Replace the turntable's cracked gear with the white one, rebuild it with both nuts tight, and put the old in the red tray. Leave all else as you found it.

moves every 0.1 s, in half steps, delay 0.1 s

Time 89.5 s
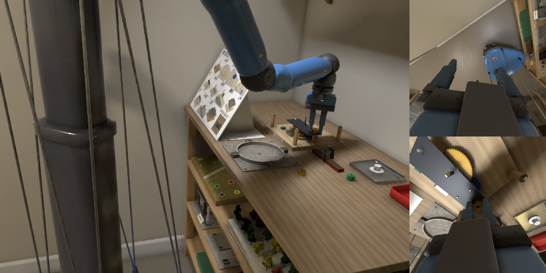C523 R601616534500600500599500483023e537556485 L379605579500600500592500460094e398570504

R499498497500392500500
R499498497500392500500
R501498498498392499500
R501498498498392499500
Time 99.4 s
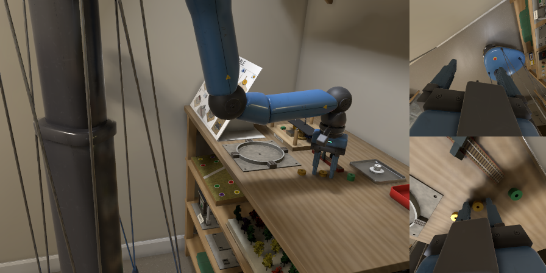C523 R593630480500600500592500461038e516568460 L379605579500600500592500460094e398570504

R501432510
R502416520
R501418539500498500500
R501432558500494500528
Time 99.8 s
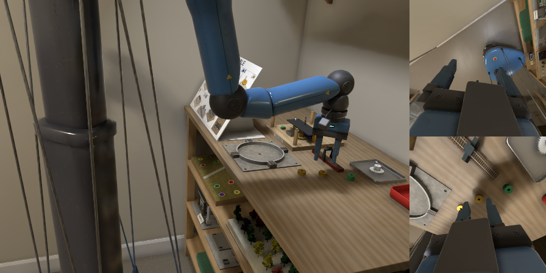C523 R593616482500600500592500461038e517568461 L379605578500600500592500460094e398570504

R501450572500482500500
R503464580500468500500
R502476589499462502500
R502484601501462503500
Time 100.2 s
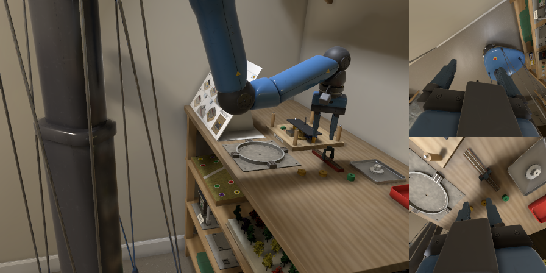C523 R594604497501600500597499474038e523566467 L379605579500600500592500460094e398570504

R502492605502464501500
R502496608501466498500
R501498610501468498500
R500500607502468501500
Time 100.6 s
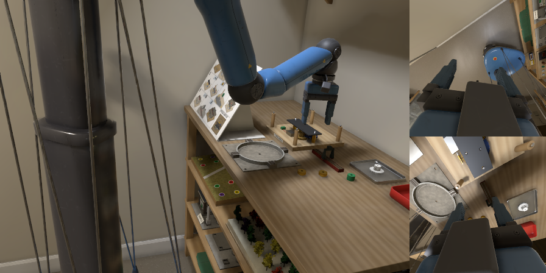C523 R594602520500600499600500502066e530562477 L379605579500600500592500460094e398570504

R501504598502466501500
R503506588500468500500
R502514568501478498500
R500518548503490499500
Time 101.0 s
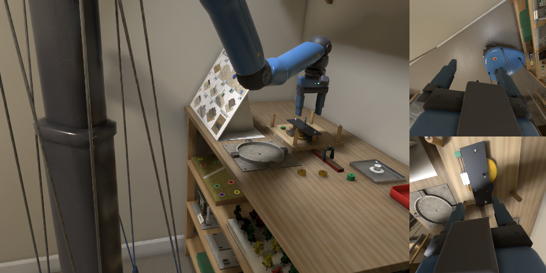C523 R595603542500600499596501526066e536555490 L379605579500600500592500460094e398570504

R500520526
R501516510
hold
R501502498500500500500
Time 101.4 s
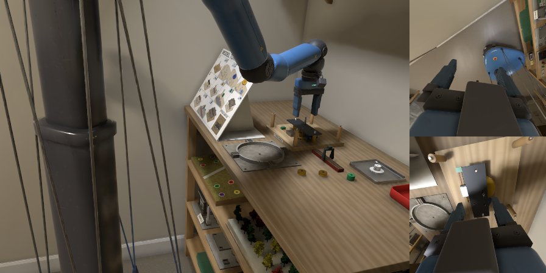C523 R595607549500600500595500531066e537552494 L379605579500600500592500460094e398570504

hold
hold
R503514499500502500500
R503530499501504498500
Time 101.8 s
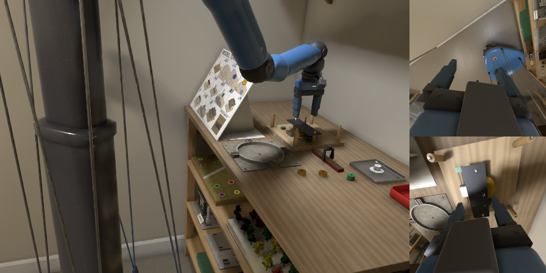C523 R595607549500600500595500531066e538552494 L379605579500600500592500460094e398570504

R503546499501504498500
R501552498500502500500
R500540500
R500524500
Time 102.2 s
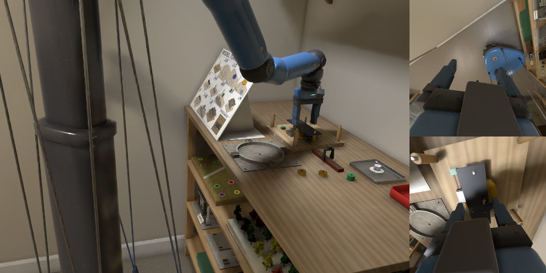C523 R595617549500600500596500529066e538552494 L379605579500600500592500460094e398570504

R500510500
hold
hold
R500500500500500500460
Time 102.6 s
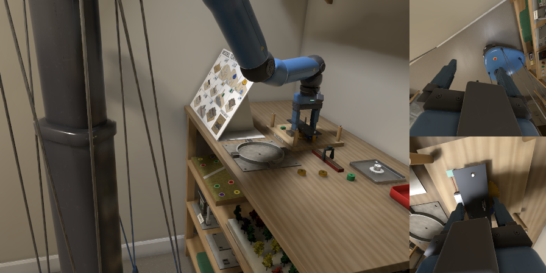C523 R595620549500600500596500529066e538551494 L379605579500600500592500460094e398570504

R500500500500500500460
R500500500500500500460
hold
R500500500500500500460
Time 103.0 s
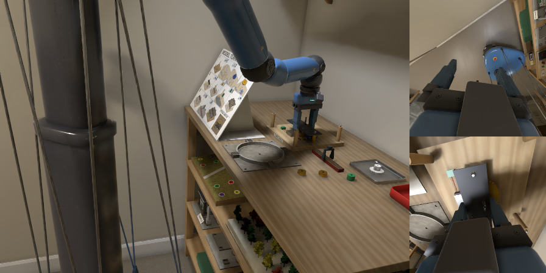C523 R595620549500600500596500529054e538551494 L379605579500600500592500460094e398570504

R500500500500500500490
R500500500500500500490
R500500500500500500490
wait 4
R500492500
R500482500
R500466500
R501454498
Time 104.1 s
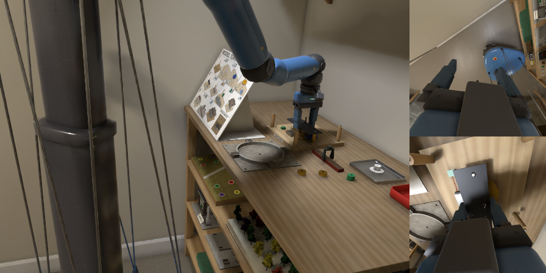C523 R595618549500600500596500529053e538552494 L379605579500600500592500460094e398570504

R501448498
R498450496
R480462483
R462474466
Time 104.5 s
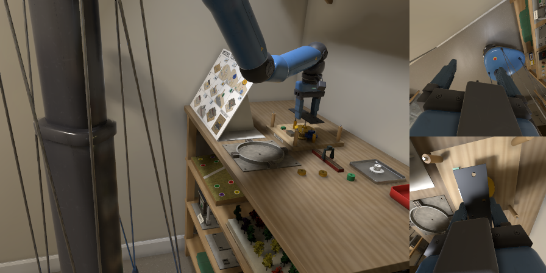C523 R595608549500600500596500529053e538552494 L379605579500600500592500460094e398570504

R442486449
R428494435
R422500429
R422502429
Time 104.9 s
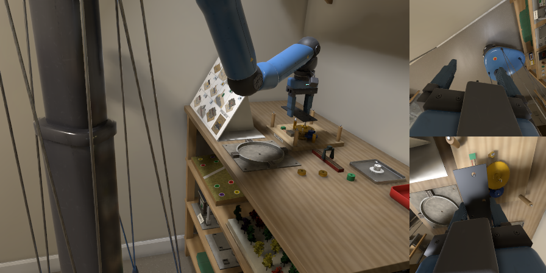C523 R584604539501600500596499529053e527561484 L380605579500600500592500460094e398570504

R421510431
R423520432
R429536436
R440552445
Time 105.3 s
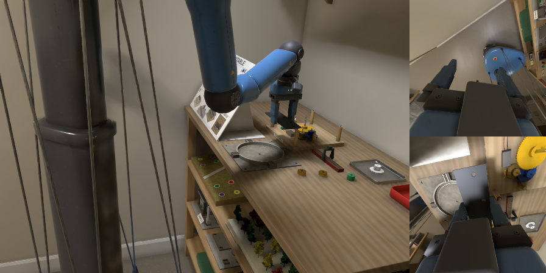C523 R567606523501600500596499529053e511568469 L379605579500600500592500460094e398570504

R458566461
R475570477
R488562490
R497550498
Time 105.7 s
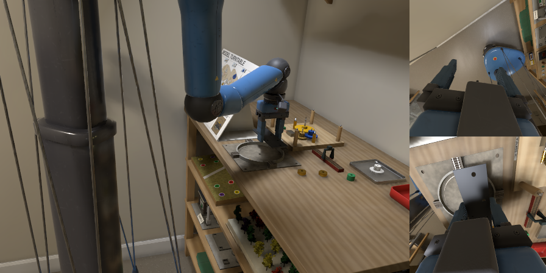C523 R557619514500600500596500529053e501570458 L379605578500600500592500460094e398570504

R500534500
R500518500501502498513
R500506500
R500502500500500500500
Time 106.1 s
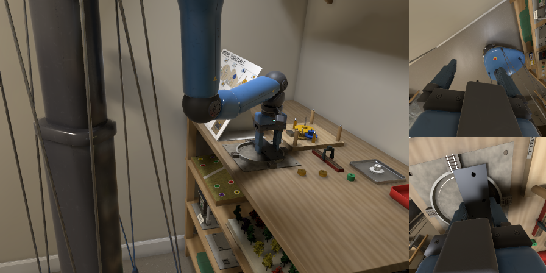C523 R556628514500600500596500528053e500570457 L380605579500600500592500460094e398570504

hold
hold
hold
hold
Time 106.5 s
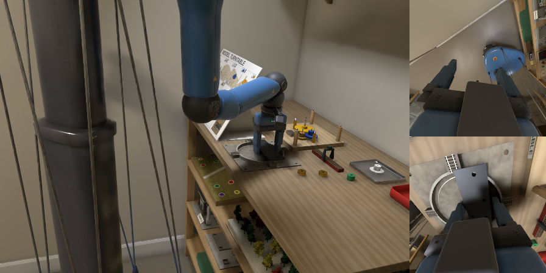C523 R556628514500600500596500528066e500570457 L379605578500600500592500460094e398570504

hold
R498478499
R500454500
R507434507
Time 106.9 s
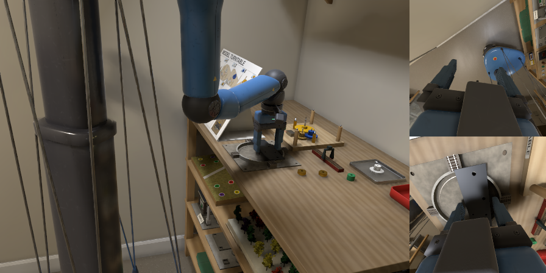C523 R556625514500600500596500528066e500570457 L379605579500600500592500460094e398570504

R518424516
R536428533
R551440549500500500467
R563458561
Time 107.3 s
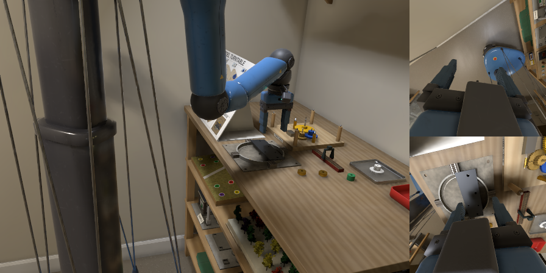C523 R562609519501600500596499528066e505570463 L379605578500600500592500460094e398570504

R568474567
R571486567
R573494568
R570498569
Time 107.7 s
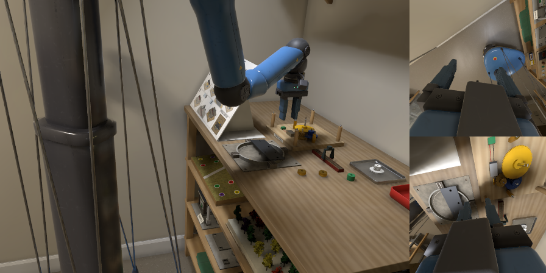C523 R577604534500600500596500528033e520565477 L379605579500600500592500460094e398570504

R568498567
R563500561
R557502553
R544506542
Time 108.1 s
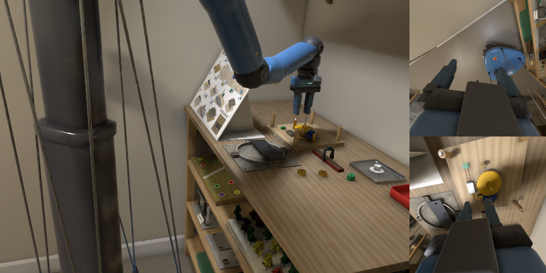C523 R592604548500600500596500528033e534555491 L379605579500600500592500460094e398570504

R532510532
R517512518
R507512507
hold
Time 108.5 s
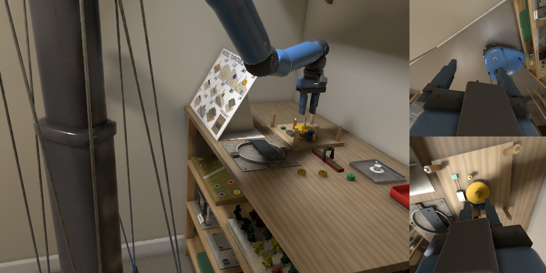C523 R598607554500600500596500528033e541548498 L379605579500600500592500460094e398570504

R500502500500498500500
hold
hold
R500508500
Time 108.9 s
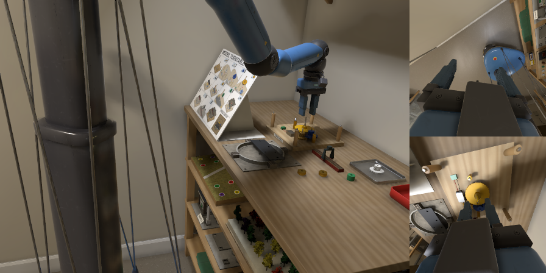C523 R598607554500600500596500529033e541548498 L379605579500600500592500460094e398570504

R498518499
R498532499500502500500
R500544500
R500544500
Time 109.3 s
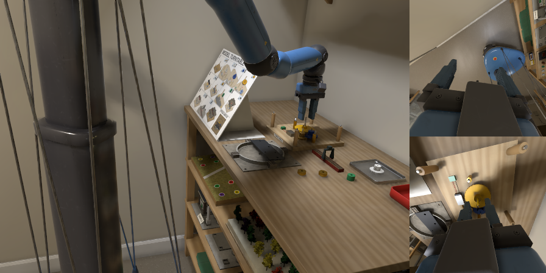C523 R598613554500600500596500528033e541548498 L379605579500600500592500460094e398570504

R500536500
R500524500
R500514500
hold
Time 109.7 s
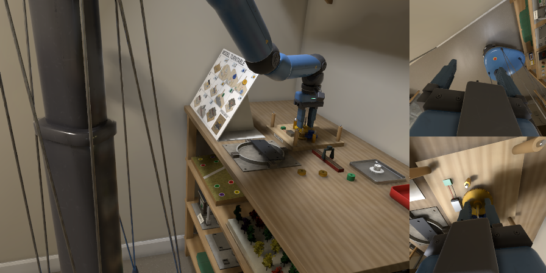C523 R598620554500600500596500528033e542547499 L379605579500600500592500460094e398570504

hold
R499500497500500500467
hold
R500500500
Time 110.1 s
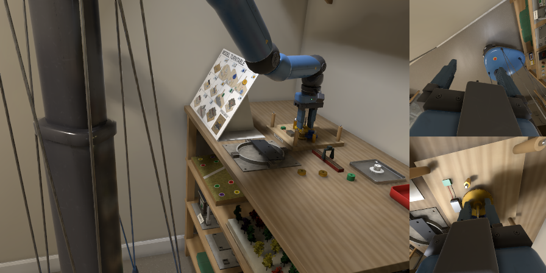C523 R598621554500600500596500528033e542547499 L379605579500600500592500460094e398570504

hold
hold
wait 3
R500490500
R500478500
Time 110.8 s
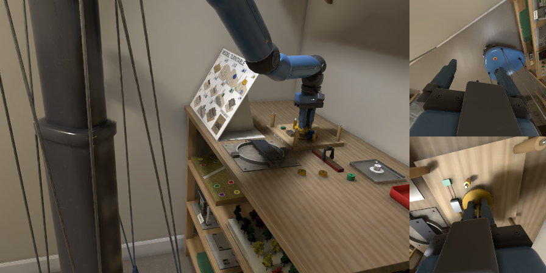C523 R598621554500600500596500528019e542546499 L379605579500600500592500460094e398570504

R500460500
R500444500
R500440500
R501442498
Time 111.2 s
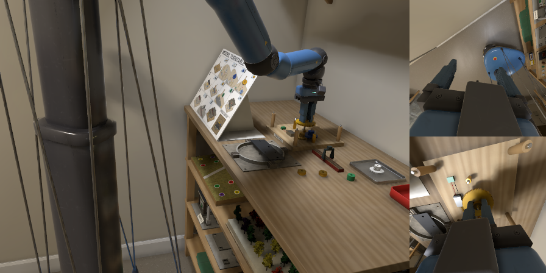C523 R598612554500600500596500528019e541548498 L379605579500600500592500460094e398570504

R510452485
R523464467
R540476445
R553486427
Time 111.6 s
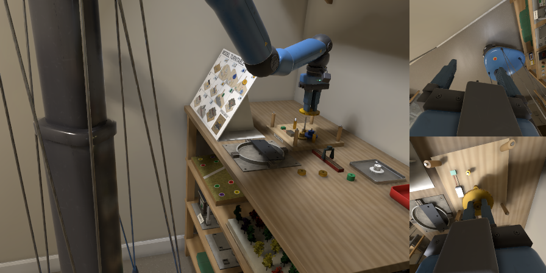C523 R600602551500600500596500528019e542548496 L379605579500600500592500460094e398570504

R560494417
R559500414
R557514418500500500500
R553530425
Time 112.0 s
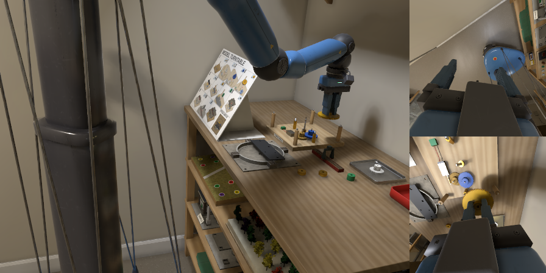C523 R611600536500600500596500528019e547549489 L379605579500600500592500460094e398570504

R543554440
R532574457
R520580472
R512574484
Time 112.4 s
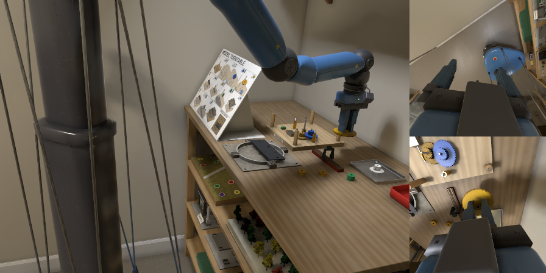C523 R622612520499600500596501528019e552548483 L379605578500600500592500460094e398570504

R504562493
R501548498
R500530500
R500518500500500500514
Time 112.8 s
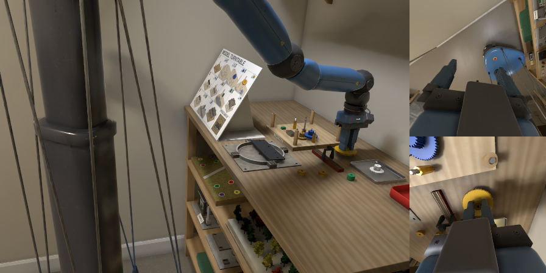C523 R624626517500600500596500528019e555545484 L379605579500600500592500460094e398570504

R500508500
hold
R500500500
hold
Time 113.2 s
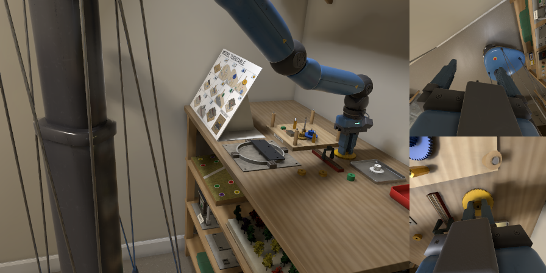C523 R624628517500600500596500528024e556543484 L379605579500600500592500460094e398570504

hold
hold
hold
R500482500
R499460502
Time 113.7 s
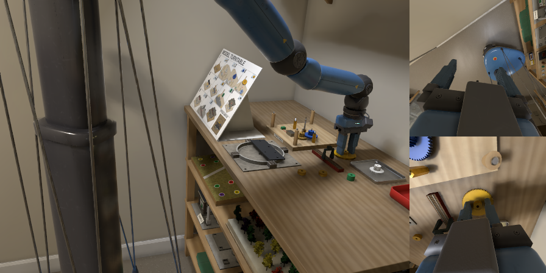C523 R624628517500600500596500528033e556543484 L379605579500600500592500460094e398570504

R495434504
R489414510
R478410524
R463420540
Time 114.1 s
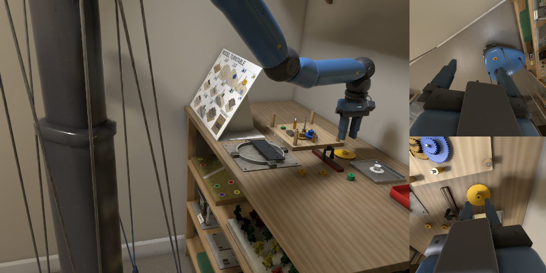C523 R623612519500600500596500528033e552548483 L379605578500600500592500460094e398570504

R448444559
R435470572
R435492572500498500500
R442506565
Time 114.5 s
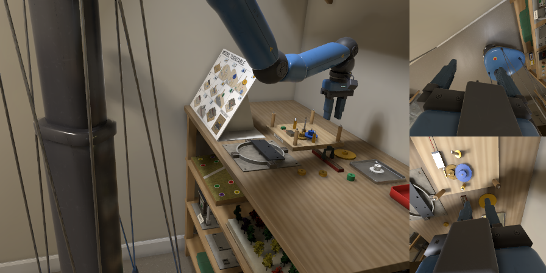C523 R611602532500600500596500528033e546550487 L379605579500600500592500460094e398570504

R453516551
R467520536
R483520520
R493516507
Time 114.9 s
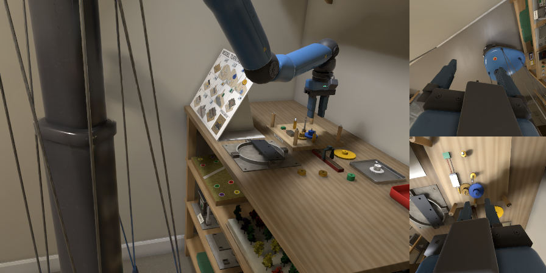C523 R602606543501600500596499529033e541552491 L379605579500600500592500460094e398570504

R500510500
R500502500
hold
hold
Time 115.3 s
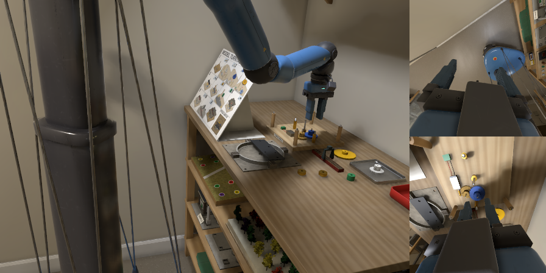C523 R601607543500600500596500529033e540552491 L379605579500600500592500460094e398570504

R498516499
R498532499
R498546499
R500552500
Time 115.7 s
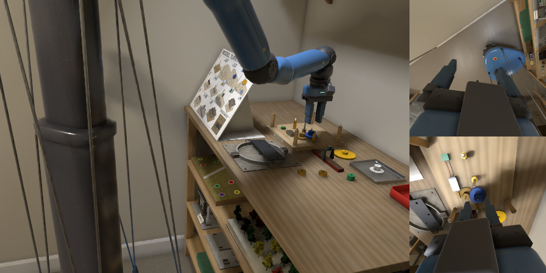C523 R601612543500600500596500529033e540552491 L379605579500600500592500460094e398570504

R499542497
R501524498
R500512500
R500502500500500500500
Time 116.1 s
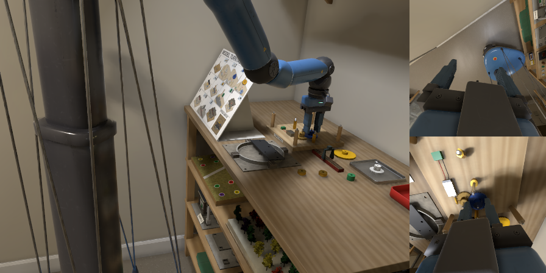C523 R601620543500600500596500529033e540552491 L379605579500600500592500460094e398570504

hold
R500498500500500500467
hold
R500500500
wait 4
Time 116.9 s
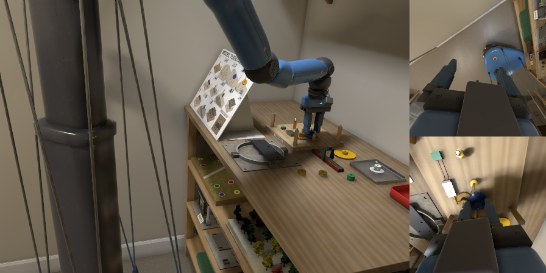C523 R601620543500600500596500529033e540552492 L379605579500600500592500460094e398570504

hold
hold
hold
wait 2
R500488500
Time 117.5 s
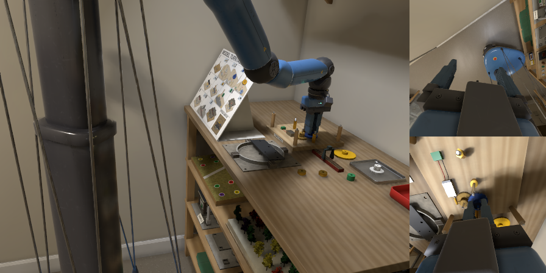C523 R601620543500600500596500529018e540552492 L379605579500600500592500460094e398570504

R500474500
R500456500
R498438499
R498434499
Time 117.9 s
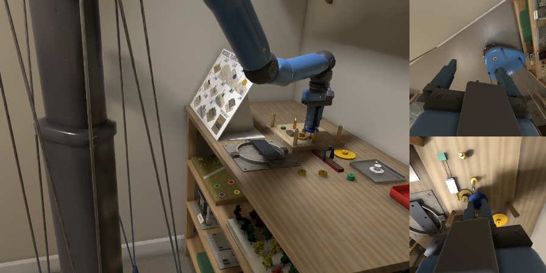C523 R601613543500600500596500529018e540552491 L379605579500600500592500460094e398570504

R498440496
R495454478
R491472454
R484486428
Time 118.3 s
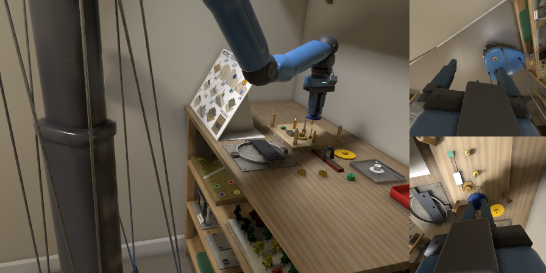C523 R600601540500600500596500529018e539553490 L379605579500600500592500460094e398570504

R480496409
R480500402
R479504403
R479516406499502502500
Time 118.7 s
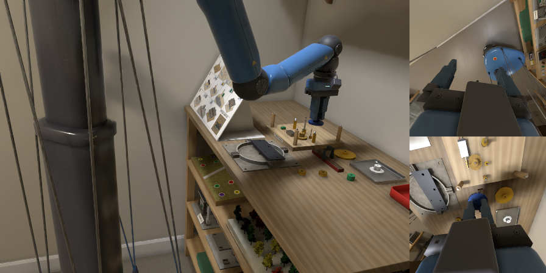C523 R596600520500600501596499529018e532560479 L379605578500600500592500460094e398570504

R480532412
R484552425
R487568439
R493572460
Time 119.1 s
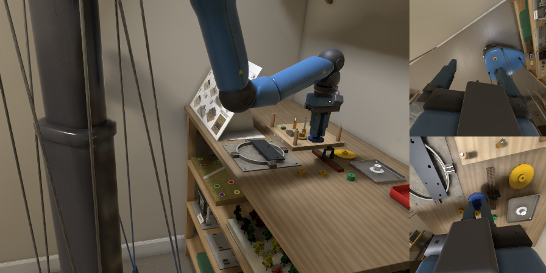C523 R592609502499600500596501528018e523566468 L379605579500600500592500460094e398570504

R495570478
R496558491
R499546494
R501530498
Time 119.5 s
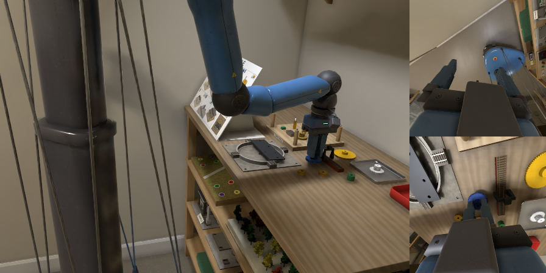C523 R591623497499600500596501528018e518567465 L379605579500600500592500460094e398570504

R500516500501500498515
R500506500
R500502500500500500500
hold
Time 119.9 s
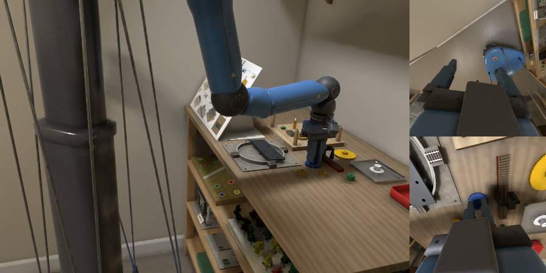C523 R591626497500600500596500528018e518567465 L379605578500600500592500460094e398570504

hold
R500500500
hold
hold
hold
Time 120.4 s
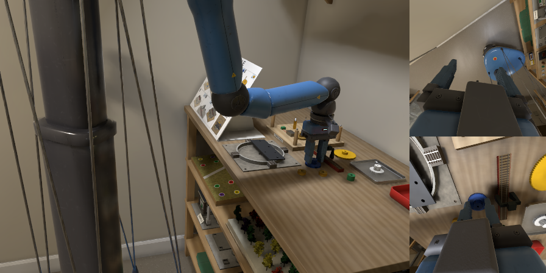C523 R591627497500600500596500528033e518567465 L380605579500600500592500460094e398570504

hold
R500482500
R500462500
R500438507
